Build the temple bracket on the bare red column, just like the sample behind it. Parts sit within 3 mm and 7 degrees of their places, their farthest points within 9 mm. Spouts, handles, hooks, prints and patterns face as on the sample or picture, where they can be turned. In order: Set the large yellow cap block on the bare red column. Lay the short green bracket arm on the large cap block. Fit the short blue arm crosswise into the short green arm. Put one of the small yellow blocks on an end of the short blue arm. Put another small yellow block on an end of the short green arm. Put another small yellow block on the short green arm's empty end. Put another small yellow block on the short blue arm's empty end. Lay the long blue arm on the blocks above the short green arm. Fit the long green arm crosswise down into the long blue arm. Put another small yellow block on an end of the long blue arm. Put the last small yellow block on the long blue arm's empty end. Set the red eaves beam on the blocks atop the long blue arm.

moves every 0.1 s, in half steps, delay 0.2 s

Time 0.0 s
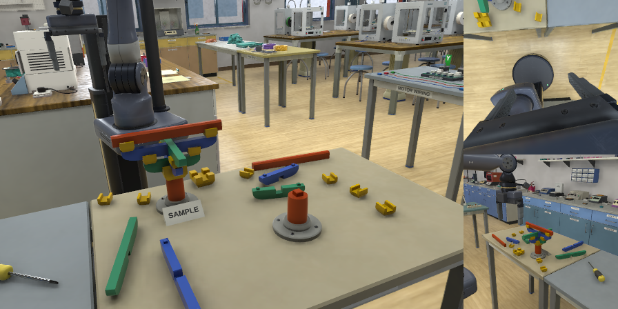C522 R403528490500600499418499443110e413457572

hold
B502502499
B508507496
B517515491
B526522487
B534528483
B539532480
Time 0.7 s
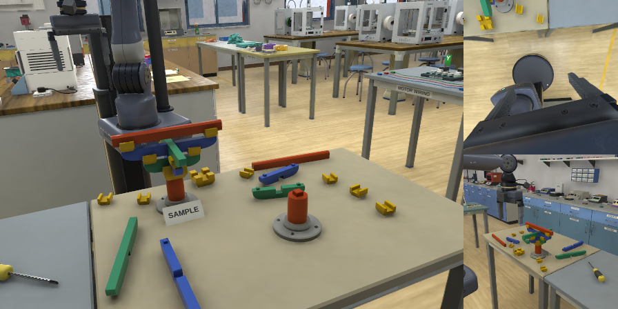C522 R409528488500600499417500445110e421457570

B545537477
B547540476
B551543475
B551542475
B551542474
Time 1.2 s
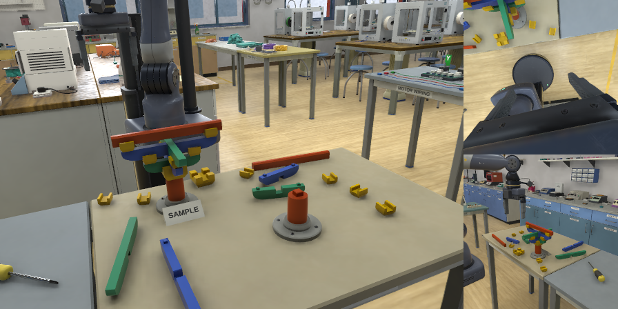C522 R432528479500600499412500452110e451457559

B549540475
B545537477
B539532480
B532527483
B525522487
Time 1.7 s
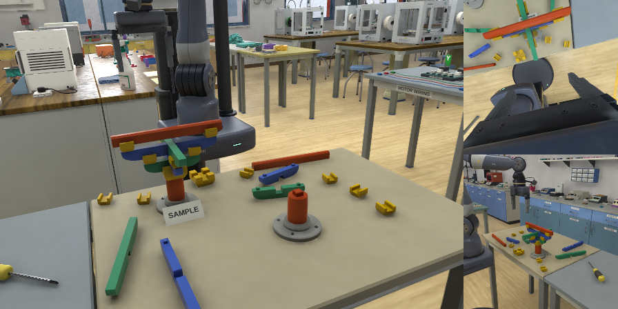C522 R455528467500600499408499460110e481457546

B517515492
B509508496
hold
hold
hold
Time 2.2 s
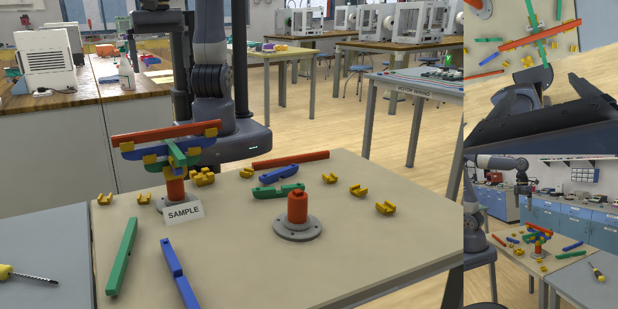C522 R463528463500600499407499463110e490457541

hold
R502502500
R512510503
R527520506
R537542507
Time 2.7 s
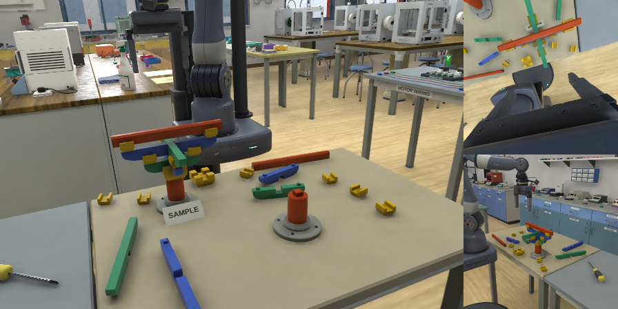C522 R463529463500600499407500463110e490457542

R543566509500498500500
R541584509
R537592509500498500493
R531598508500496500500
R525600506500496498483
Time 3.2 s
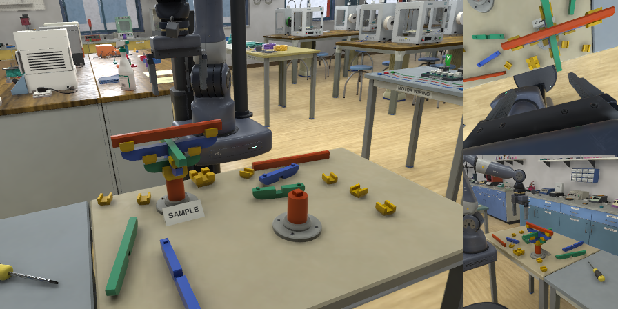C522 R474547465499600500408499462106e489457541

R520602505
R516600505500498500480
R514600505500496500500
R510602503500496500492
R506592502
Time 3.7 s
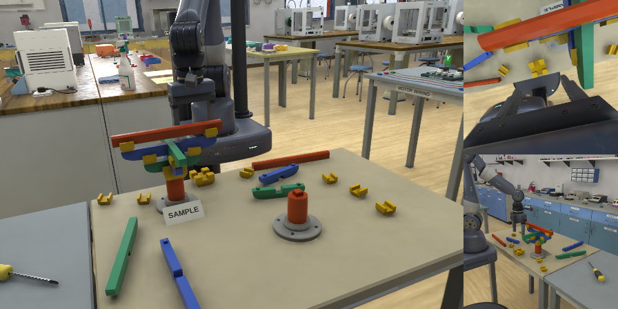C522 R479575467500600500409500459074e486457525

R504580502
R502560502
R502538502500498498500
R500518500
hold
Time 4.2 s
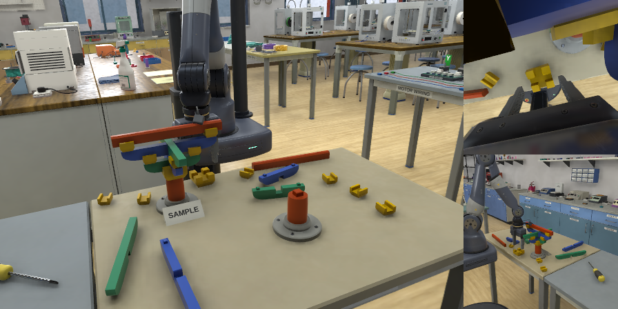C522 R480594467500600500410500457072e484461504

hold
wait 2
R500512500
R500526498500500500492
R500536498
R500534500
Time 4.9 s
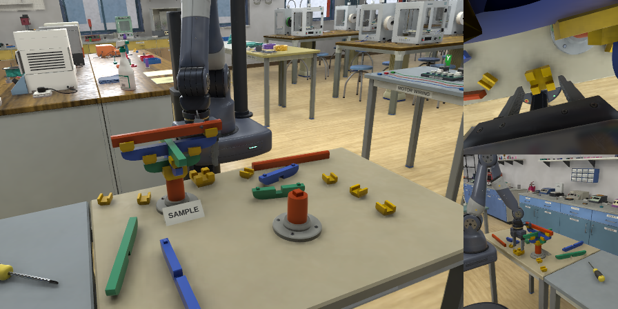C522 R480598467500600500410501457067e484463500

R500524500
R500514500
hold
R500502502
R500500500500500500460
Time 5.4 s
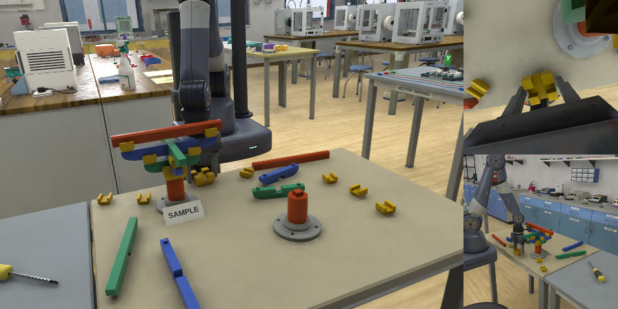C522 R480604466500600500410501457064e483466493

R500500500500502500460
R500500500500500500460
R500500500500500500460
R500500500500500500490
R500500500500500500490
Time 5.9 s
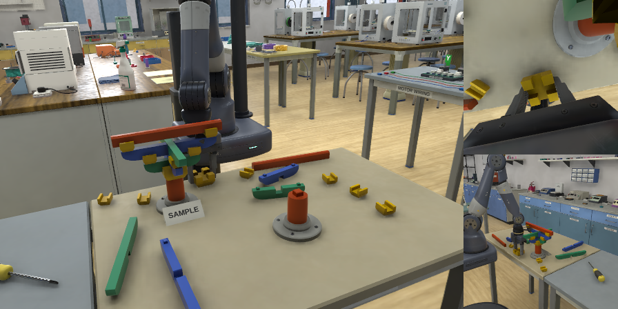C522 R480604466500600500410500457054e483466493

R500500500500500500490
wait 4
R502482504
R511462509
R529440514
R549428517
R567424511500502500500
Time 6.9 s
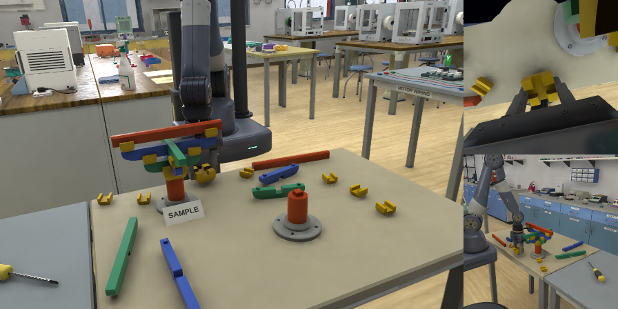C522 R482598467500600500409500458053e486461503

R578430500
R589436488500502500500
R592444473
R593454459500502498500
R592464447
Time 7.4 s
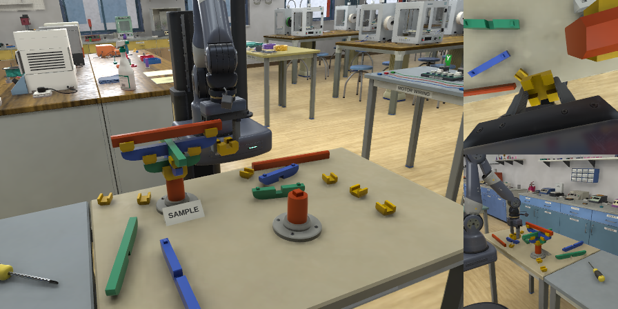C522 R502580468499600500409499459053e490457521

R586474438502502498500
R583480426502504500500
R574488419
R568494411498502498500
R555500406498502498500
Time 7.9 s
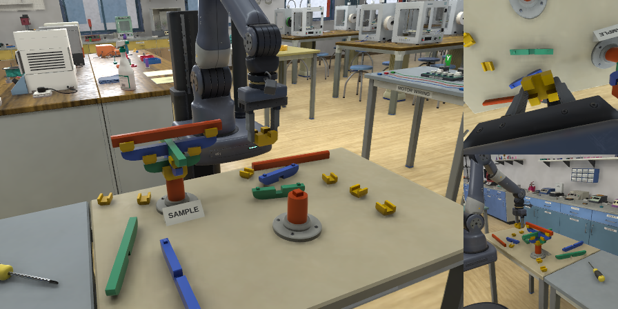C522 R526571452499600501408500461053e499461508

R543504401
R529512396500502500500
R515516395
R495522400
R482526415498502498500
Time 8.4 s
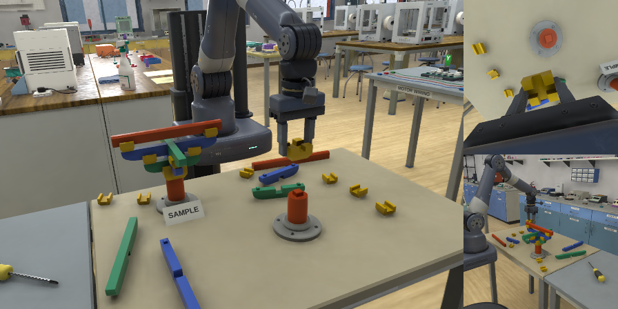C522 R539573422499600501407500463054e509472487

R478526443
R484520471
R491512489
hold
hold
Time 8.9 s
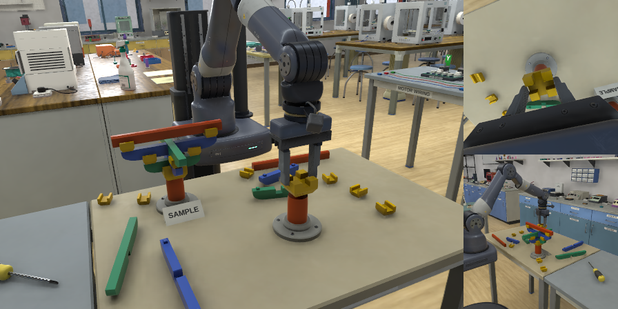C522 R535578408500600500407500463053e509479476

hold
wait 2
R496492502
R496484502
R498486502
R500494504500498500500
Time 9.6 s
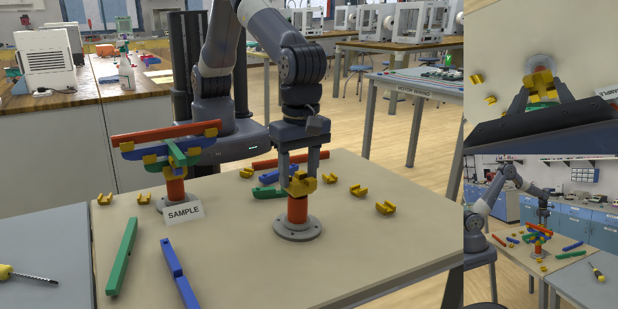C522 R535577408500600500407500463053e509479477

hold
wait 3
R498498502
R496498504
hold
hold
